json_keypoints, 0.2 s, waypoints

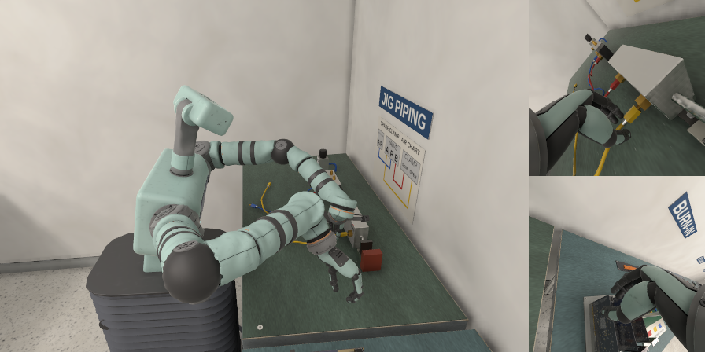R 491 -365 214, -1 0 -100, 71 -70 0, 25, tips 13 20 105, 17 58 105, 3 58 105. L 586 62 49, 0 -1 -100, 2 -100 1, 21, tips 12 -23 104, 17 -56 105, 3 -56 105. Base. Camera 316 -907 781, 2 90 -44, 100 -5 -5
{"right": {"points": [491.5, -364.9, 333.7, 474.9, -349.1, 213.8, 506.8, -380.5, 213.6], "thumb": [12.7, 20.5, 104.7], "index": [17.5, 58.0, 105.0], "middle": [3.5, 57.7, 105.1]}, "left": {"points": [586.3, 62.6, 168.6, 586.2, 41.6, 48.7, 585.4, 82.2, 48.5], "thumb": [12.0, -22.6, 104.1], "index": [17.4, -56.1, 105.4], "middle": [3.0, -55.6, 104.9]}, "base": [0.0, 0.0, 0.000]}

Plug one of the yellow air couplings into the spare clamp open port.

{"right": {"points": [491.3, -364.8, 333.8, 474.8, -349.1, 213.9, 506.5, -380.3, 213.7], "thumb": [12.3, 20.9, 104.3], "index": [17.6, 58.2, 104.9], "middle": [3.5, 58.0, 105.8]}, "left": {"points": [585.9, 62.4, 168.5, 585.7, 42.2, 48.6, 585.0, 81.3, 48.4], "thumb": [12.6, -24.6, 104.1], "index": [17.4, -53.6, 105.4], "middle": [3.0, -53.7, 104.9]}, "base": [0.0, -0.1, 0.000]}
